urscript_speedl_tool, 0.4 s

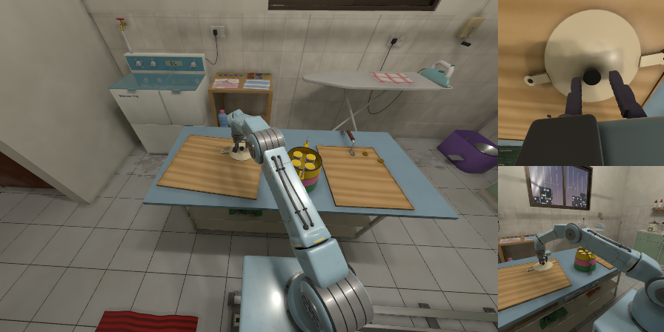R -58 623 718, -1 98 17, 100 0 9, 38. Base. Camera 675, 0 74 67, 100 0 0

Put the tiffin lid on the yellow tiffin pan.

speedl(in_tool([-0.002, 0.004, 0.045, 0.00, 0.00, 0.00]), a=5)
rq_move(120)
set_base([0.000, 0.000, 0.000])
